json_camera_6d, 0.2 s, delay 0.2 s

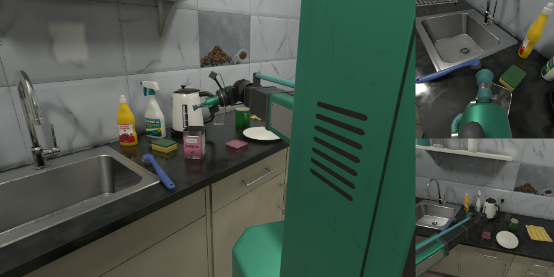R -54 -111 947, -94 33 1, -20 -60 78, 40. Camera 405, -3 -94 -33
{"arm": {"position": [-0.054, -0.111, 0.947], "rotation": [-0.261, -0.732, -0.630, -0.203, -0.596, 0.777], "gripper": 0.040}}

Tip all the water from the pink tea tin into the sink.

{"arm": {"position": [0.000, -0.085, 0.958], "rotation": [-0.157, -0.873, -0.462, 0.048, -0.474, 0.879], "gripper": 0.040}}
